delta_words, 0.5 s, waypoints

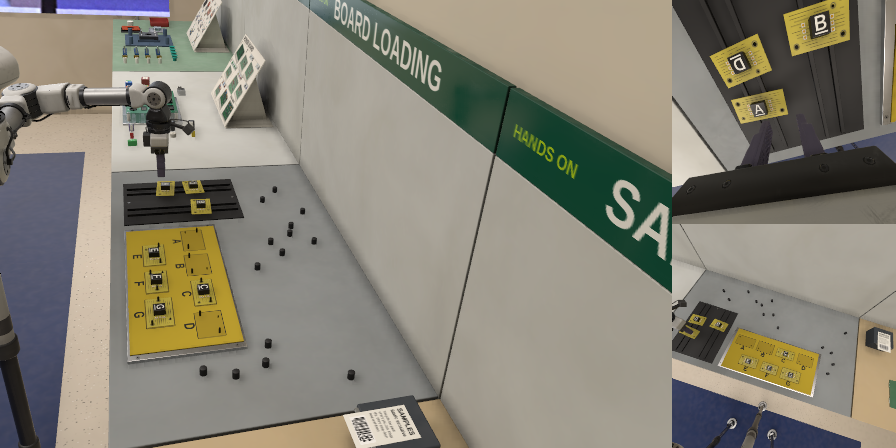R -443 784 1670, 0 100 0, 21 0 -98, 35. Base. Camera 1729, 4 48 88, 100 -9 0

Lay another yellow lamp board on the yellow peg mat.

R left 9 down 10 away 44 cw 1
